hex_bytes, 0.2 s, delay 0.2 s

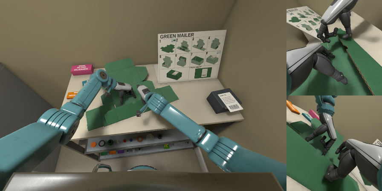R -11 572 398, -11 95 29, -35 -31 88, 29, tips 16 16 107, 16 77 107, 6 44 74. L -89 608 408, 14 97 -21, -87 2 -50, 57, tips 18 5 125, 16 -90 128, 6 -45 62. Base. Head 0 54. Camera 623, 0 81 58, 100 0 0

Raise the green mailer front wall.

8106B673886483075DB458008008008008008008008008008008008008008008008EF800800800800800800800800800800800800800800
